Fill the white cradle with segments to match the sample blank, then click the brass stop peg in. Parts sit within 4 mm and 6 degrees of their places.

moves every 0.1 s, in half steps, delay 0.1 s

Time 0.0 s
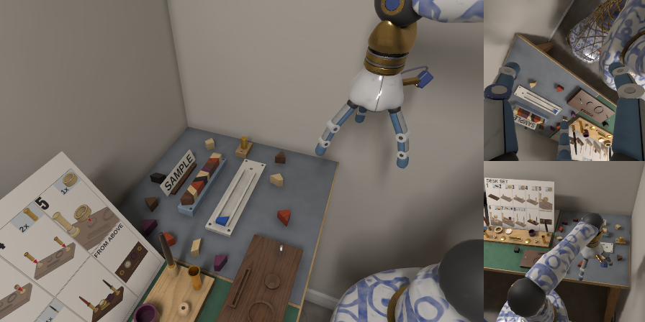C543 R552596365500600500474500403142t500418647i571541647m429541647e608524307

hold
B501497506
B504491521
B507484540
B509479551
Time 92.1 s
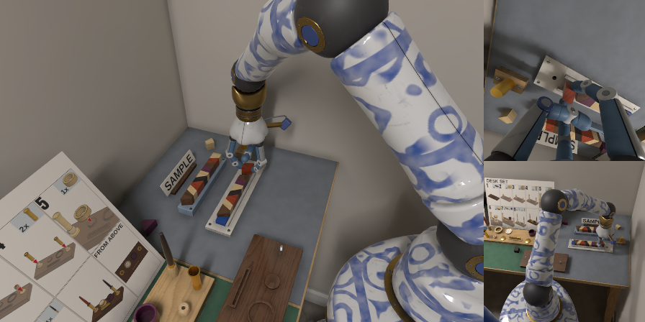C543 R500640400500600499462499408031t500528602i519511647m482510647e524528339

hold
R500500500
R499502499500498500500
R496504496
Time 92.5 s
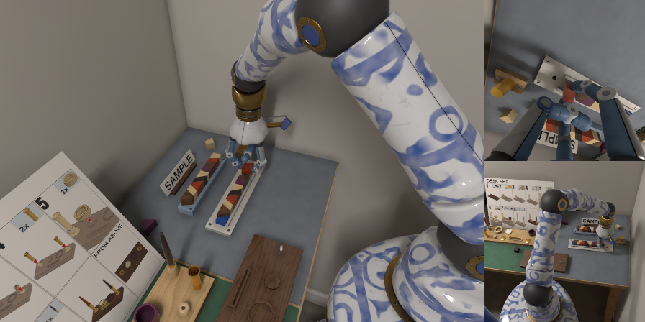C543 R500640399500600500462500408031t500528602i519511647m482510647e524528339

R495506494501496499500
R496508493
R497510494
R500510497
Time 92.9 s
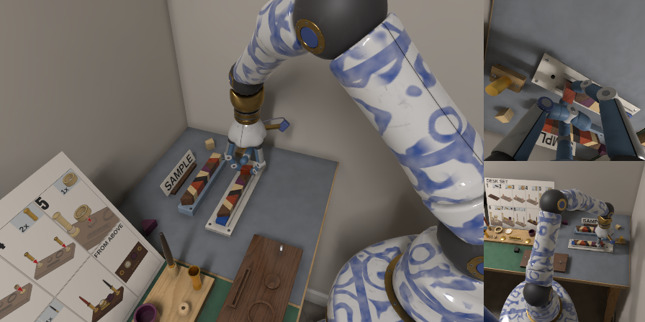C543 R499642398500600500464500407031t500528602i519511647m482510647e523529338

R500510500
R499508499
R499508499
hold
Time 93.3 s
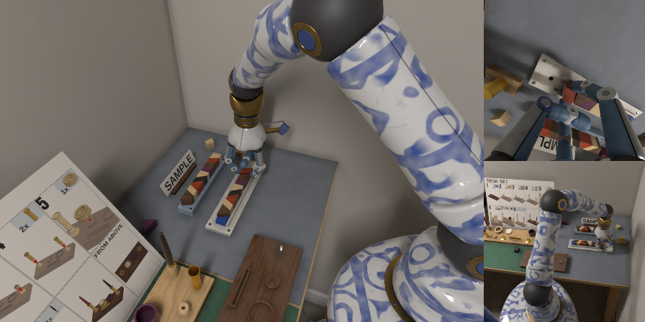C543 R499643398500600500464500407031t500528602i519511647m482510647e522529339

R500502500
R499500499
hold
hold
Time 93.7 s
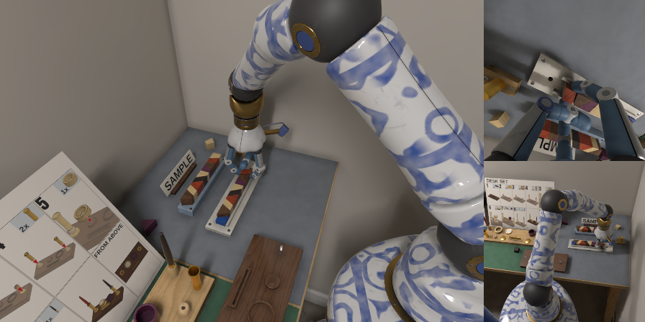C543 R499644398500600500464500407031t500528602i519511647m482510647e522530339

hold
hold
hold
Ri512507500m487508500
Ri516509499m485509499
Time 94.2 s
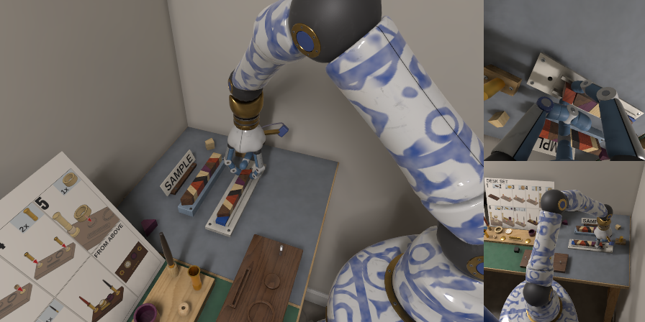C543 R499644398500600500464500407031t500528602i519511647m482510647e522530339

Ri515509498m486508498
Ri507504499m492504499
Ri500500501m499500500
Ri497498501m502499501
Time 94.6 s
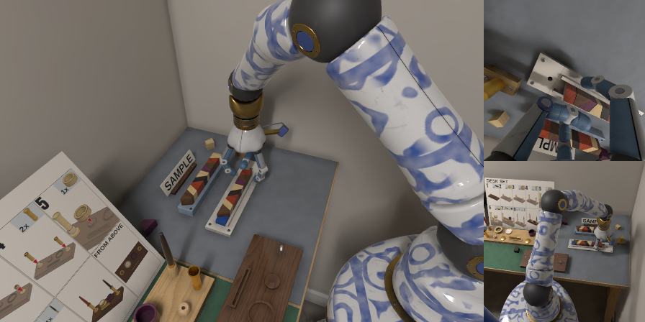C543 R499644398500600500464500407053t500528602i533519646m468519646e522530339

Rm503498501
hold
Ri499499500
Rm501500500
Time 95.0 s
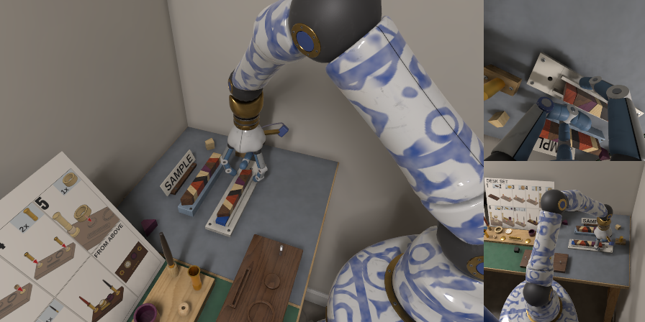C543 R499644398500600500464500407049t500528602i530517647m470517647e522530339

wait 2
R499476499
R494452500499506501500
R480440505499536501500
R467444511500568500500
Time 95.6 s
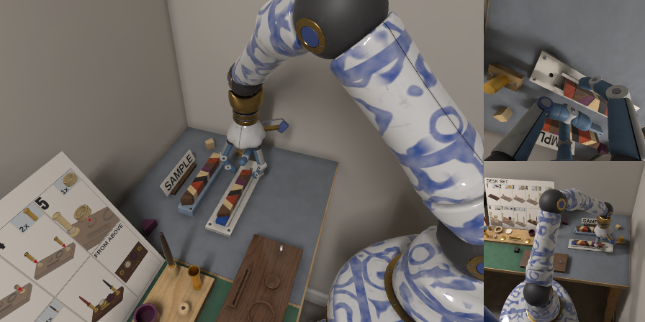C543 R498638398500600500460500408049t500528602i530517647m470517647e524527337

R454462515500588500500e465520480
R451478515500596500500e457534485
R448492518500600500500e455542492
R450498519500598500500e459546500
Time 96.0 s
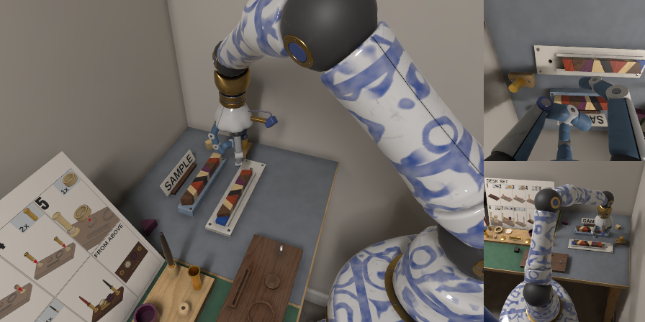C543 R489631401500600500413500450049t500528602i530517647m470517647e516533333

R452500525499598501500e461548508
R456500532499600501500e465552516
R463500540501602501500e472552523
R470502544501600501500e480552529
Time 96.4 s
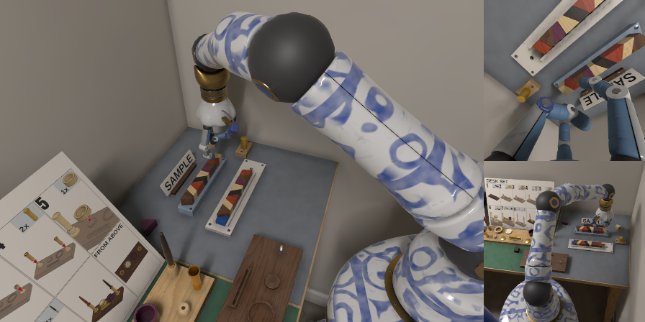C543 R480630406500600500401500511049t500528602i530517647m470517647e510541335

R480500549501600501500e484552536
R485500555500598503500e491552544
R487504563500592503500
R489510567501580501500
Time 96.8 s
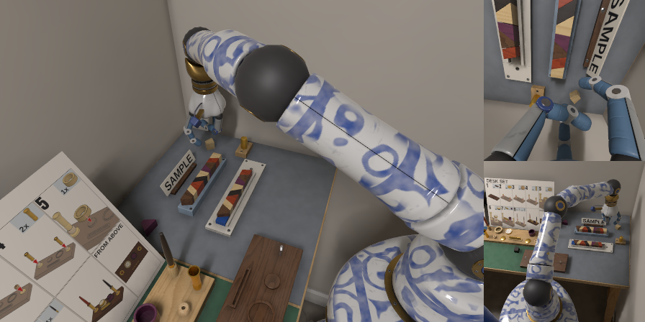C543 R475631417500600500438500579049t500528602i530517647m470517647e507555346

R492522556500550500500
R496528539
R498520521
hold
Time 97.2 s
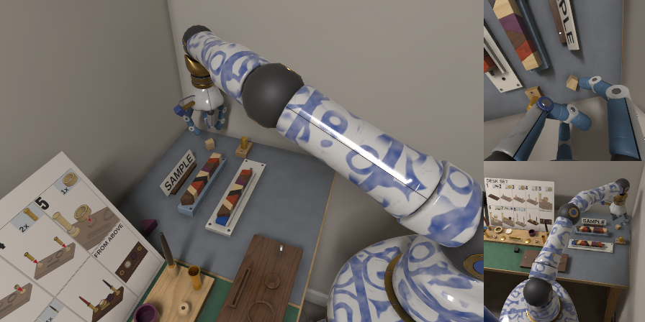C543 R473635428501600499464501593049t500528602i530517647m470517647e509565356

R500500500
R501500499501500501500
R500500500
hold
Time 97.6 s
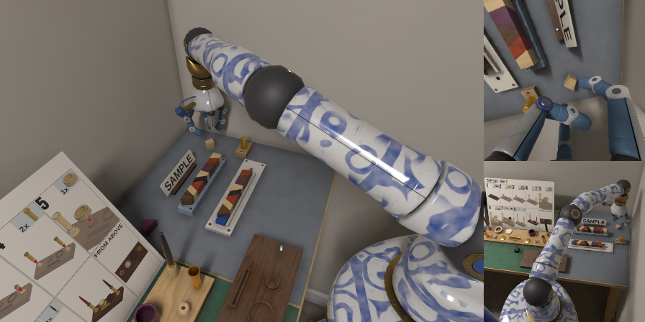C543 R473636428500600500464500593049t500528602i530517647m470517647e509564356

R500504500
R499526501
R496548501500498500500
R497554503
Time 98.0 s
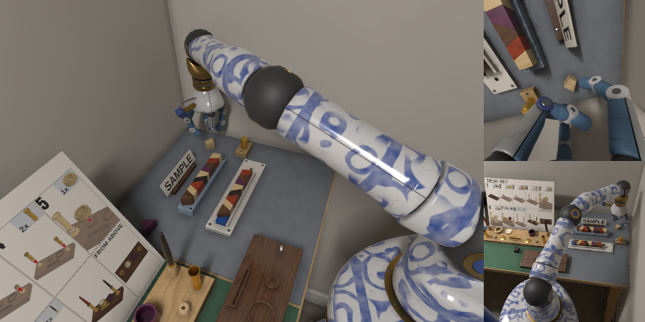C543 R473639428500600500464500593049t500528602i530517647m470517647e509567356

R499544501
R500524500
R500508500
hold
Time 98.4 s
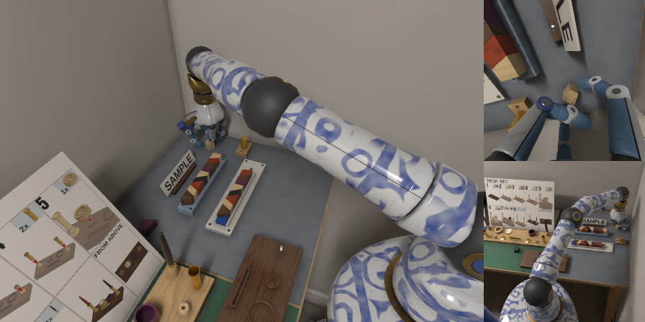C543 R473647428500600500464500593049t500528602i530517647m470517647e508570357

hold
Ri488493500m511493500
hold
hold
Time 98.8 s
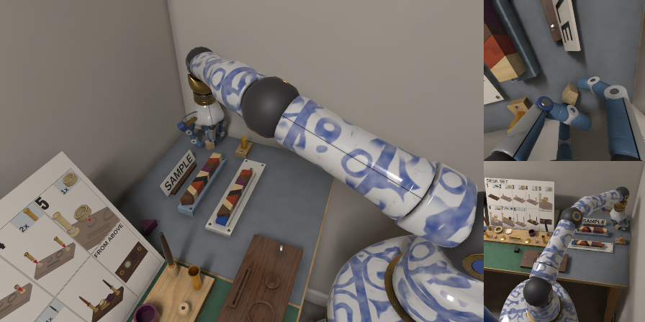C543 R473647428500600500464500593042t500528602i525514647m475514647e508570357

hold
Rm502499500
Rm503499500
Ri498500499m504499499
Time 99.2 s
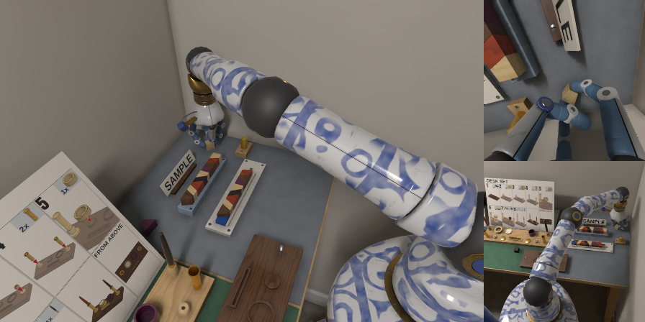C543 R473647428500600500464500593032t500528602i519510647m481511647e508569357

Ri497500499m505499499
Ri496500499m505500498
hold
Ri495500499
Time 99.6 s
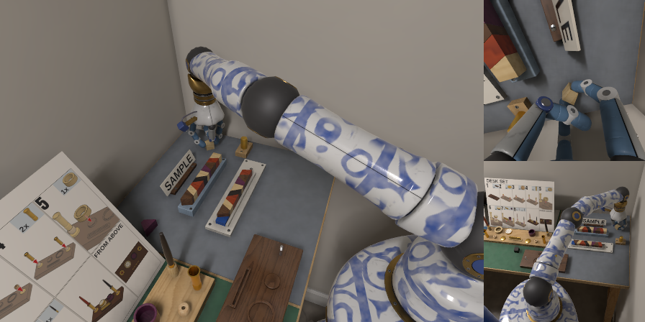C543 R473647428500600500464500593031t500528602i519511647m482510647e508569357

Ri494500498
R500496500
R501476499
R503454497500494500500
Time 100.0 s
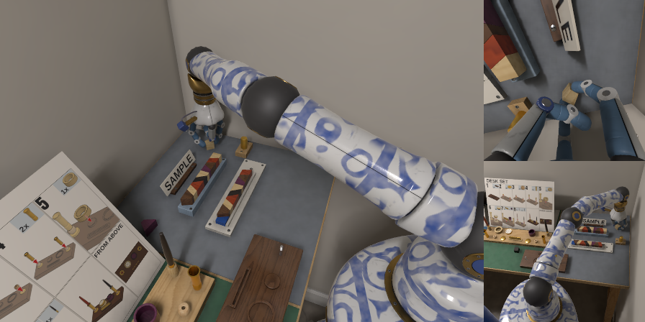C543 R473645428500600500464500593031t500528602i518511647m482511647e508568356

R510436491500468500500
R520432484500436500500e500446473
R529444476500414500500
R534460472500406497500
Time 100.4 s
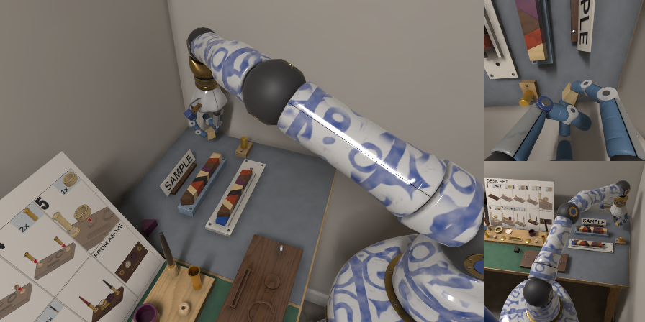C543 R476632425499600500431499572031t500528602i518511647m482511647e509558351

R538472470500402497500
R541482468500400497500
R542490466499400499500
R543496464499400499500e521448473
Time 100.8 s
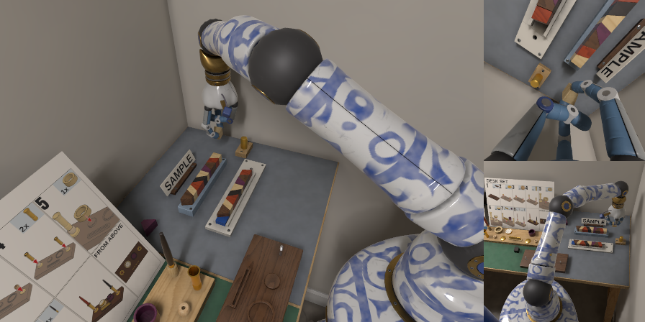C543 R484628420500600500402500519031t500528602i518511647m482511647e511547346

R544498465500400500500e524450475
R544500465501400499500
R542506466500400497500
R542512466500400497500
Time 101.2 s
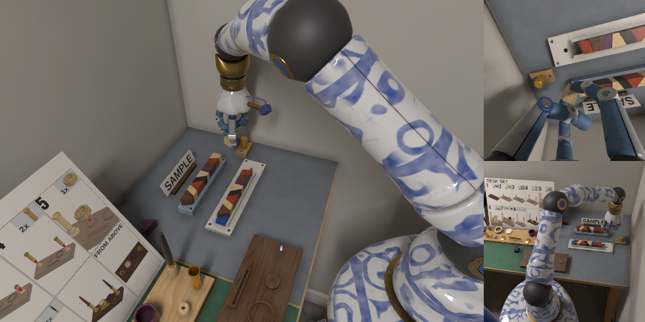C543 R494629411500600500419500442031t500528602i518511647m482511647e518534340

R542526466500408500500
R541540465500420500500e524476497
R529550476500450497500
R513546488500480497500
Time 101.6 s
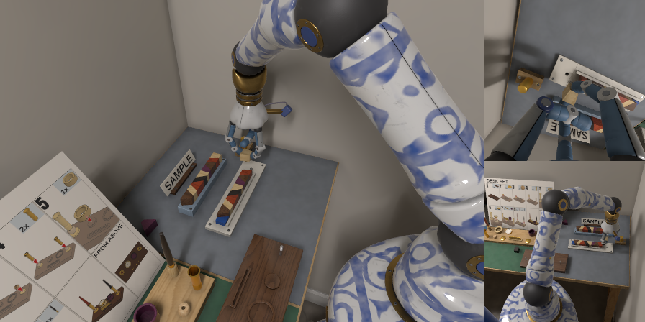C543 R501636405500600500461500408031t500528602i518511647m482511647e523529340

R504530496
R503510500
hold
hold
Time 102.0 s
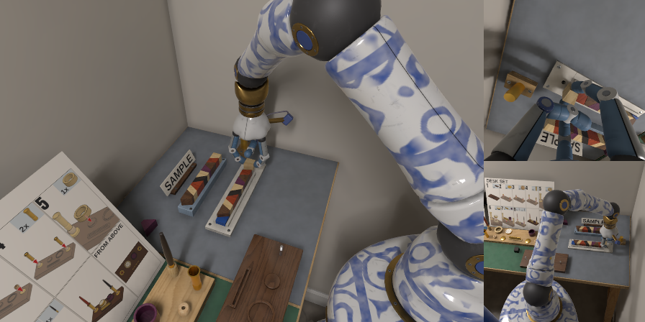C543 R502640404500600500462500407031t500528602i518511647m482511647e523530341

R500500500
R499504499
R497508497500498500500
R497510497
R497510497
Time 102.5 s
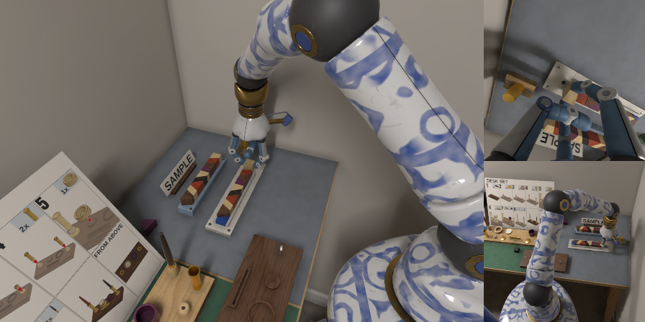C543 R502641404500600500463500407031t500528602i518511647m482511647e522530341

R497510497
R499508499
R499508499
R499508499
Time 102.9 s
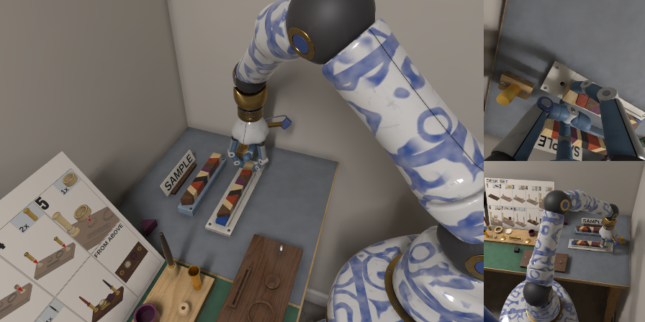C543 R502643404500600500463500407031t500528602i518511647m482511647e522531342

hold
R499502499
R500500497
R499500496
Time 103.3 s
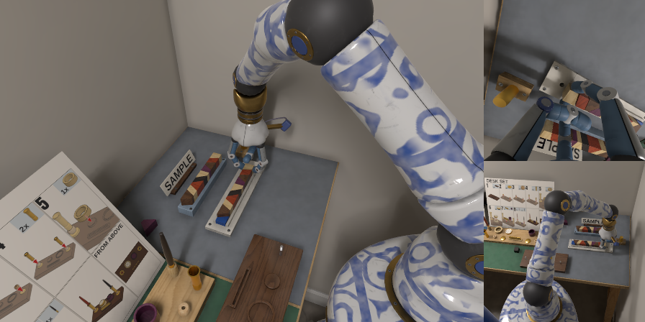C543 R501644403500600500463500407031t500528602i518511647m482511647e521532342

hold
hold
hold
Ri515509500m485509500
Ri515509499m485509499
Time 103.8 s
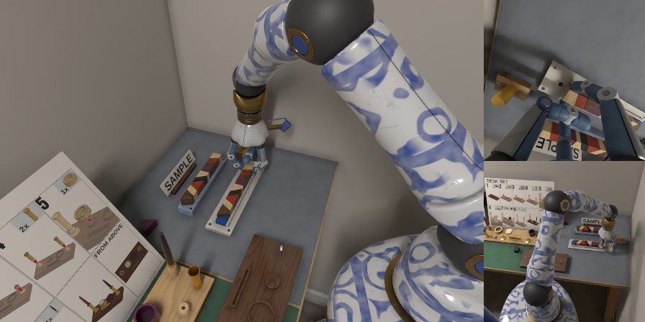C543 R501644403500600500463500407032t500528602i518511646m482511647e521531342

Ri515508498m484509498
Ri506503500m494503500
Ri500499501m501499501
Ri497498501m504497501
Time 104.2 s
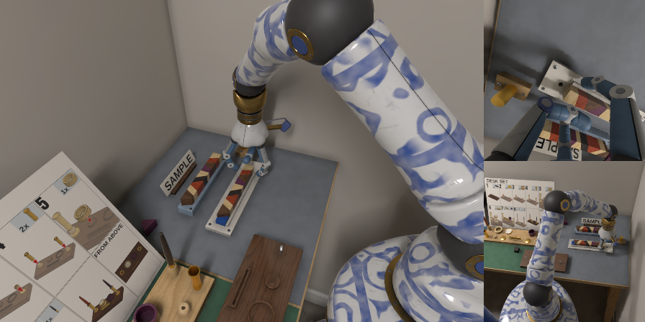C543 R501644403500600500463500407055t500528602i533520646m467520646e521532342

hold
hold
hold
R499474501
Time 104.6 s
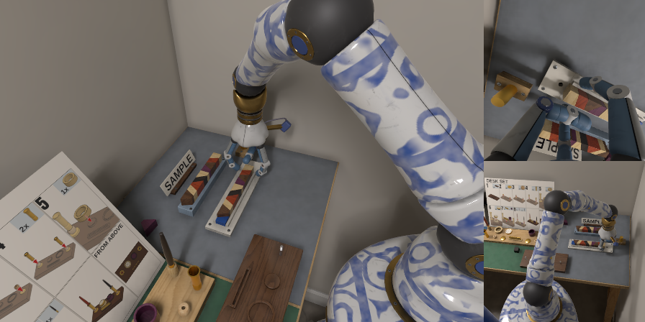C543 R501644403500600500463500407049t500528602i530518646m470517646e521532342

R493448501500508500500
R474432505501540501500
R456436514499574501500e478508476
R455460536499596501500
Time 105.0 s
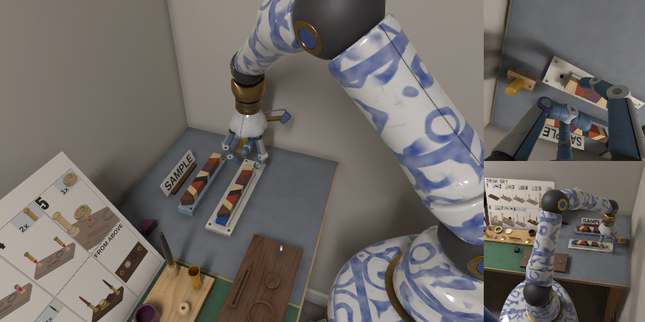C543 R498634404500600500447500416049t500528602i530517646m470517646e521529337

R466486561500602500500
R497502579500600500500
R523506584500588500500
R534510572500556503500
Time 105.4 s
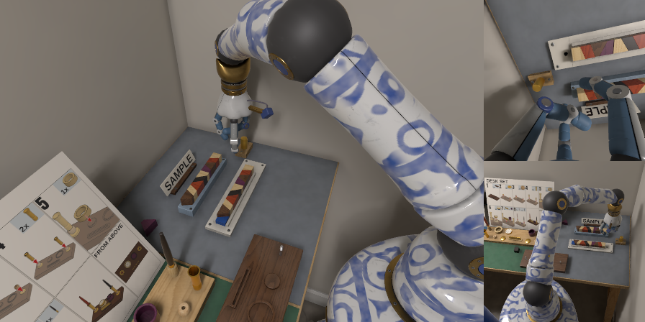C543 R493631417500600500404500470049t500528602i530518646m470517646e516540345

R526516552501522501500
R513512526
Re497508506
R501500501
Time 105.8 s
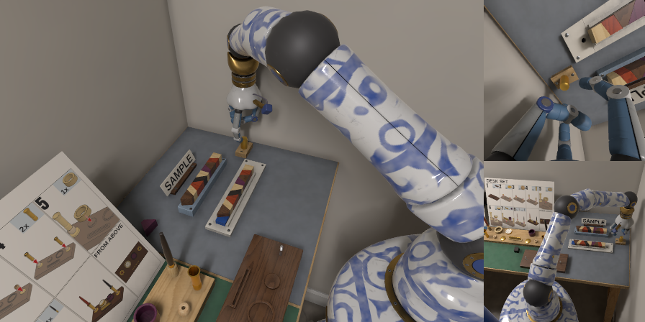C543 R498633426500600500401500487049t500528602i530517646m470517646e517544351

hold
Rt500489518i492495500m508495500
R499500499t500453542
R499502499t500453539i493496500
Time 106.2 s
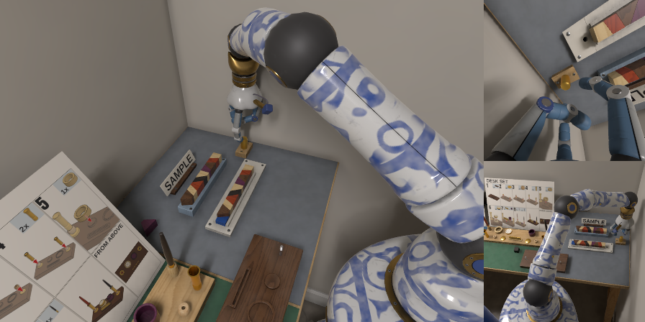C543 R498633426500600500401500487040t500523613i527515646m474515647e516544351

Rt500462523
R500504500t500483506m501500500
R500510500
R500516500t500497501
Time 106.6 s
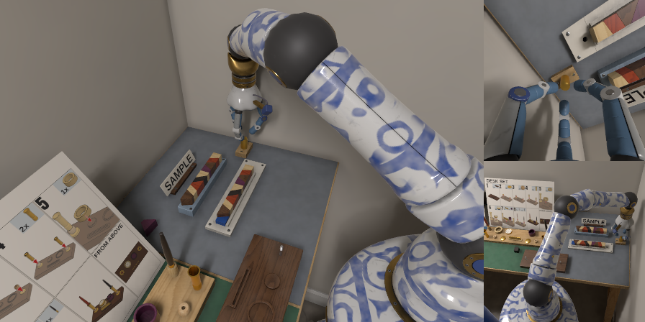C543 R498634426500600501401500487033t500477646i522513646m478512646e516545351

R500522500t500498501
R500526500
R500524500
R500518500
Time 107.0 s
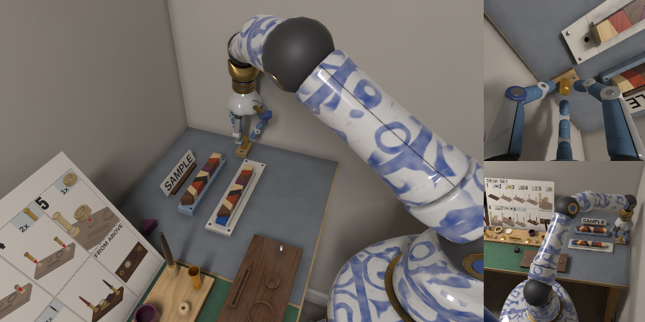C543 R498639426500600500401500487034t500475647i522513646m478513646e515547352

R500510500
hold
hold
hold
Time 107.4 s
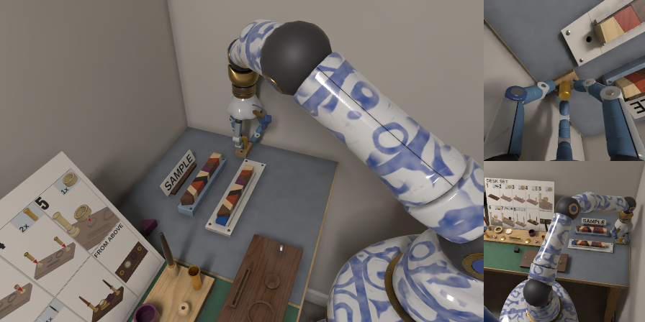C543 R498641426500600501401500487034t500475647i522513646m478513646e515547352

Rt500505500i496498500m504498500
hold
Rt500505500i496498500m504498500
Rt500505500i496498500m504497500
Rt500505500i496498500m504497500
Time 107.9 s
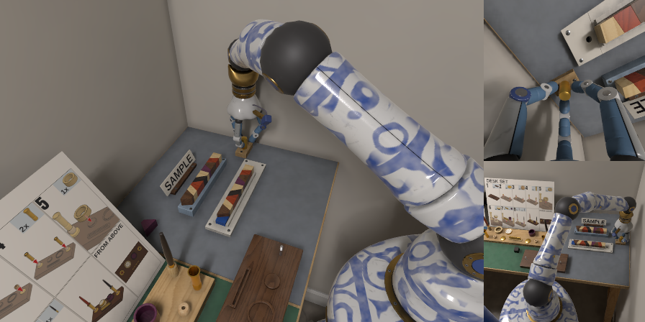C543 R498641426500600501401500487024t500481647i518510646m483510646e515547352

Rt500505500i496498500m504497500
Rt500505500i496497500m499500500
Rt500501500i496497500m499501500
Rt500508496i491494495m511494495
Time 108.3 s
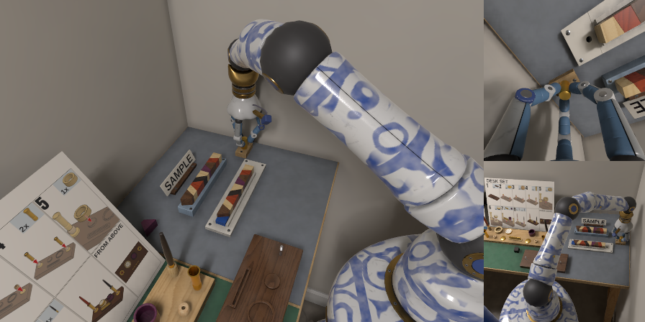C543 R498641426500600501401500487018t500485647i514509647m483510647e515547352

Rt500522487i475485482m528484482
Rt500528481i468481472m535480472
Rt500531478i465480467m537479467
Rt500530479i465481468m536478468
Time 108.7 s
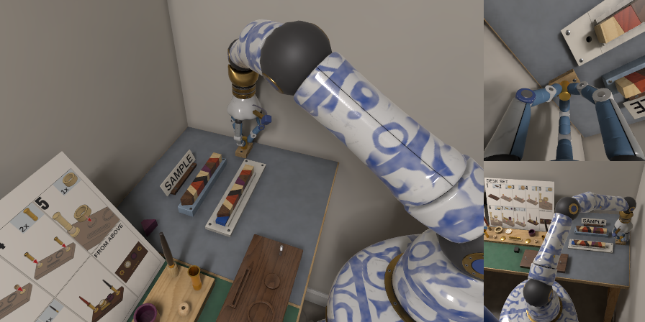C543 R498641426500600501401500487013t500487646i512507645m486509646e515547352

hold
Rt500529480
hold
hold
R500478500499496501500
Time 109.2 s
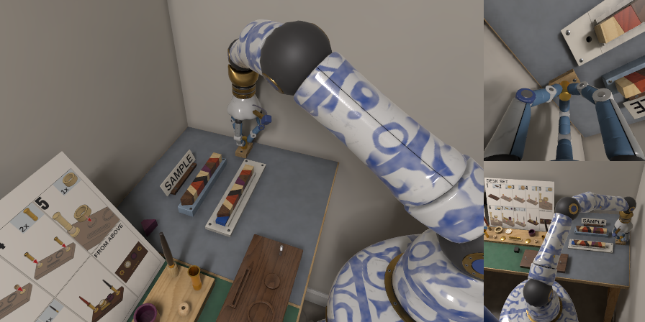C543 R498641426500600501401500487013t500487645i512507645m486508646e515547352

R502460496499488501500
R505460479500460500500e509468481
R506472462501430499500e508460471
R508484452500414497500t500532476i462478463m539476462
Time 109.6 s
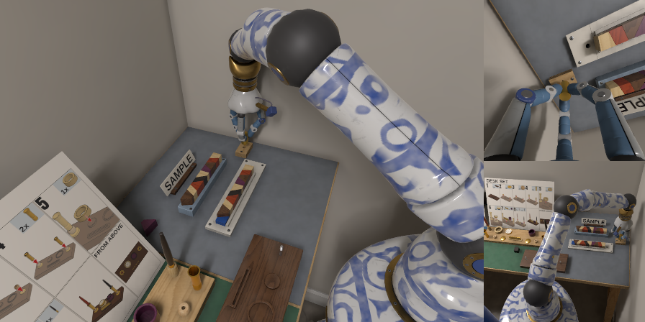C543 R498634422499600500408500461013t500487645i512507645m486508646e517541348

R511494449499412499500t500535472i459477456m542475455
R511502449500412500500t500538467i457476449m544474448
R508510452500416500500
R506520462500440500500t500537468
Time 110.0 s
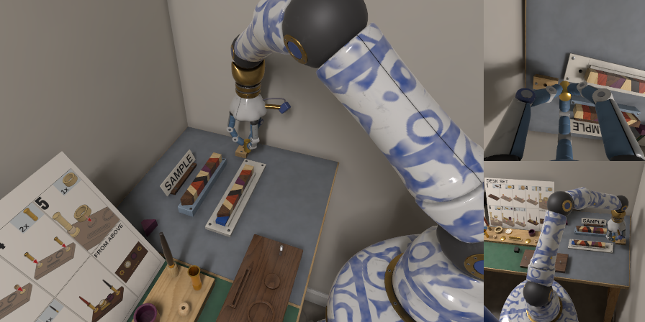C543 R500634411500600500449500414012t500488645i512507645m486508646e522532344

R504528475499468499500t500537469
R502520487499488499500
R502508496500496500500
hold
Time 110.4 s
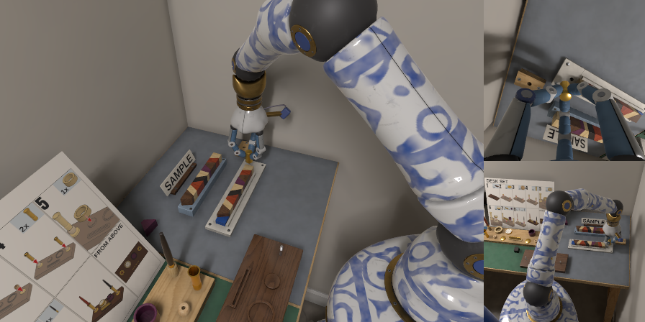C543 R501638408500600500462500407012t500489645i512507645m486508646e523531343

hold
R507504496491500502500
R514508492484500506500e508508523
R512508492484500506500
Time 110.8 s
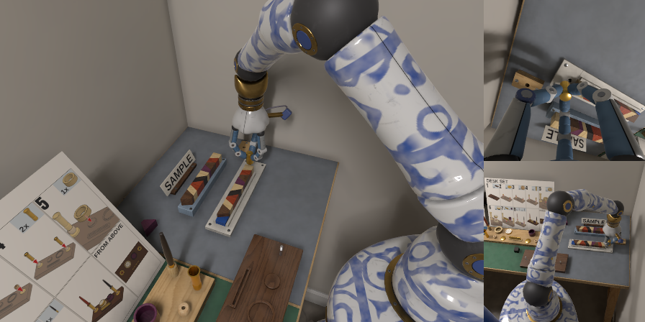C543 R502639407498600494462494407012t500489645i512507645m486508646e524532346

R503506492490500504500
R499504493494500503500
R500502497
hold
